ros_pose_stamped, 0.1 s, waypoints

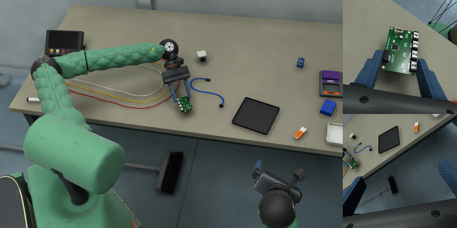R 584 -37 291, 46 70 -54, 65 -68 -33, 110. L 521 579 42, -6 -81 -59, -100 8 0, 50. Camera 148 -603 1378, 17 63 -76, 93 -36 -9
right_pose: {position: {x: 0.5844, y: -0.0371, z: 0.2913}, orientation: {x: -0.840, y: -0.252, z: -0.368, w: 0.309}}
right_gripper: {position: 0.1100}
left_pose: {position: {x: 0.5209, y: 0.5792, z: 0.0423}, orientation: {x: 0.605, y: -0.654, z: 0.308, w: 0.334}}
left_gripper: {position: 0.0501}

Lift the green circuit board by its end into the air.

right_pose: {position: {x: 0.5840, y: -0.0375, z: 0.2915}, orientation: {x: -0.840, y: -0.252, z: -0.369, w: 0.309}}
left_pose: {position: {x: 0.5198, y: 0.5790, z: 0.0395}, orientation: {x: 0.603, y: -0.655, z: 0.307, w: 0.335}}
left_gripper: {position: 0.0400}
